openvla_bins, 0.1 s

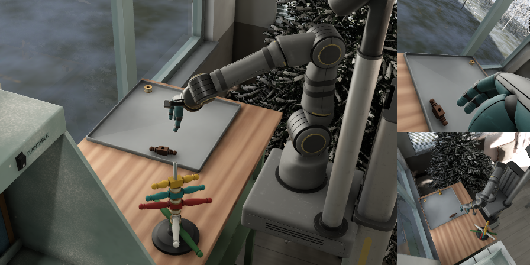R -69 -29 1587, -25 78 57, -19 -62 76, 41, tips 13 13 105, 18 66 105, 3 66 105. Base. Camera 1149, 2 -80 -60

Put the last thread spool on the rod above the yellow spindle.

124 120 145 129 134 126 128 128 128 128 128 128 128 128 128 128 128 128 128
